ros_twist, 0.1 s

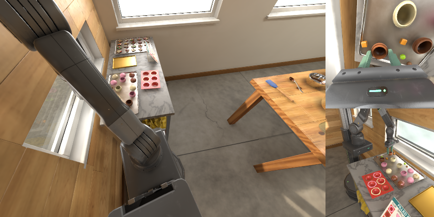R 436 142 48, 0 0 -100, 15 -99 0, 49. Base. Camera -102 -25 692, 52 -21 -83, -37 -93 0

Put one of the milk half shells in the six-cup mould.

twist: {linear: {x: 0.010, y: -0.037, z: 0.155}, angular: {x: 0.00, y: 0.00, z: 0.00}}
gripper: {position: 0.047}
cmd_vel: {linear: {x: 0.000, y: 0.000}, angular: {z: 0.00}}
